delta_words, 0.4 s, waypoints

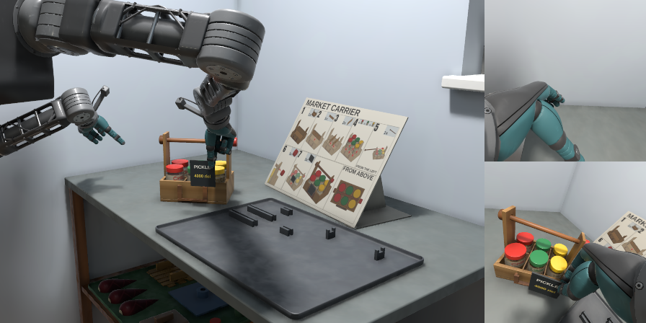R -76 343 1327, -17 98 7, 37 0 93, 0, tips 15 38 124, 17 50 125, 6 45 63, -10 43 55. L -393 318 1519, 50 70 50, 69 2 -73, 96, tips 15 12 123, 21 -106 124, 4 -106 125, -12 -107 122. Base. Camera 474, 0 25 97, 100 0 0

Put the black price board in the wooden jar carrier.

R left 34 up 2 away 37 tipnear 1 ccw 5 tipleft 1 open 1t502514495i501494497m500500500r500500500 L right 0 tipaway 0 close 1t500500500i500500500m500501501r499500500 B500500500
